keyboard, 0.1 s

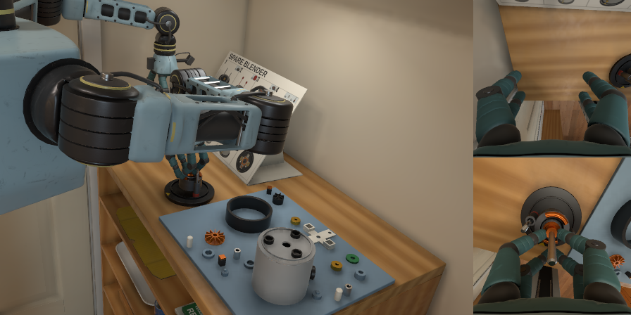R -73 503 929, 2 100 -1, 81 -2 -59, 12, tips 18 -14 130, 19 14 130, -19 5 130, -19 -5 131. L -171 417 1192, 0 100 -1, 52 -1 -85, 91, tips 18 53 131, 19 -54 131, -19 -53 131, -19 53 131. Base. Camera 577, 5 44 90, 99 -10 0

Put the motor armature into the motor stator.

R> r2 z2 thumb 0 -1 0 index 0 3 0 middle 0 3 0 ring 0 -1 0
